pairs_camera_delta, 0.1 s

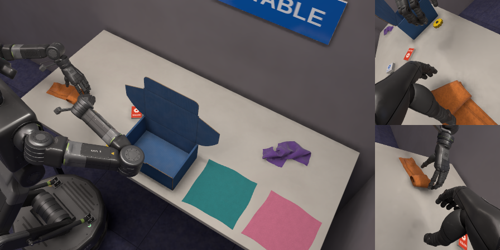R -470 -63 1709, -7 47 88, -17 -87 46, 70, tips 15 4 125, 21 89 126, 4 89 125, -13 90 122, -28 91 109. L -567 -176 1874, -8 57 82, -79 -54 29, 96, tips 19 10 124, 21 -106 124, 4 -107 125, -13 -108 121, -29 -105 102. Base. Camera 2297, 4 -59 -81

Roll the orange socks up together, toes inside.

R: position x=+0 y=+0 z=+0 rotation rx=+0.0 ry=+0.1 rz=+0.1 grip=+1 thumb thumb_x=+0 thumb_y=+0 thumb_z=+0 index index_x=+0 index_y=+1 index_z=+0 middle middle_x=+0 middle_y=+0 middle_z=+0 ring ring_x=+0 ring_y=+0 ring_z=+0 little little_x=+0 little_y=+1 little_z=+0 | L: position x=+0 y=+0 z=+1 rotation rx=+0.1 ry=+0.0 rz=+0.3 thumb thumb_x=-5 thumb_y=+2 thumb_z=-1 index index_x=+0 index_y=+1 index_z=+1 middle middle_x=+0 middle_y=+2 middle_z=+0 ring ring_x=+0 ring_y=+3 ring_z=+0 little little_x=+1 little_y=+1 little_z=+1 | base forward=+0 left=+0 turn_left=+0.0
